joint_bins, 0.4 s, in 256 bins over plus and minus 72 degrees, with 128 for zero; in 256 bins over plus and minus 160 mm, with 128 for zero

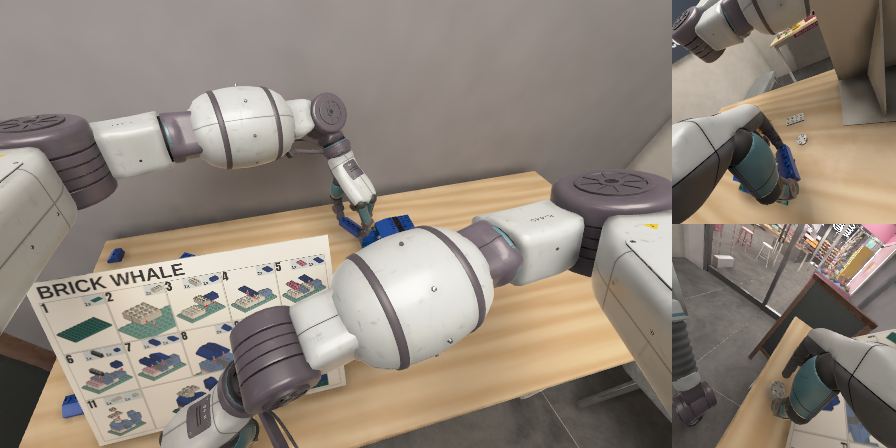R joints 108 12 -107 134 63 -48 9, 242 190 56, -1 -1 -100, -47 88 0, 23, tips 21 28 153, 22 88 155, 9 54 93. L joints 109 36 -89 86 119 -76 -81, 704 66 100, -1 -1 -100, 56 83 -1, 36, tips 22 -19 153, 22 -97 154, 9 -55 79. Torso joints 403. Base. Head 11 46. Camera 226 15 594, 68 13 -72, 19 -98 0

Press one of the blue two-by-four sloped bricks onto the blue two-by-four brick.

128 128 128 128 128 128 128 50 128 128 128 128 128 128 128 128 128 130 97 127 92 129 104 96 45 128 128 128 128 128 128 128 128 128 128 128 128 128 128 128
